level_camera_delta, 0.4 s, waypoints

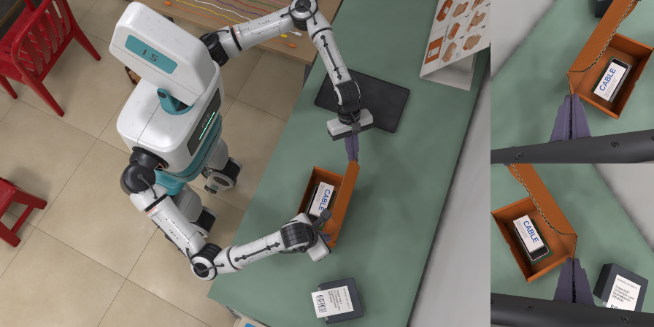R 185 1382 317, 41 89 17, 48 -5 -88, 2. L 289 1383 577, 18 89 -41, -95 6 -30, 2. Base. Camera 2422, -4 93 38, 100 4 0

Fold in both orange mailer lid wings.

R492502516501534496498 L483502495496466498498 B500500500
